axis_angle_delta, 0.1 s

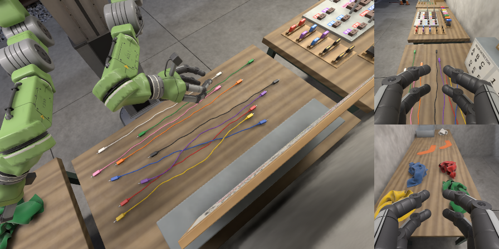R 611 -460 290, 5 -86 -50, -100 -5 0, 20, tips 18 -18 146, 18 17 146, -18 17 146, -18 -18 146. L 610 178 292, 4 86 -50, 100 -5 0, 19, tips 18 18 147, 18 -18 147, -18 -18 147, -18 18 147. Base. Camera 893 -14 710, -41 17 -90, 55 83 -10

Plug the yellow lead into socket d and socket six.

right position: -0.1 -0.2 0.0; rotation: 0.92 -0.39 -0.01 0.1; gripper: 2.0; thumb: 0.0 0.0 0.0; index: 0.0 0.0 0.0; middle: 0.0 0.0 0.0; ring: 0.0 0.0 0.0
left position: -0.1 -0.2 0.1; rotation: 0.95 -0.32 0.01 0.1; gripper: 1.9; thumb: 0.0 0.0 0.0; index: 0.0 0.0 0.0; middle: 0.0 0.0 0.0; ring: 0.0 0.0 0.0
base: 1.1 1.9 0.4
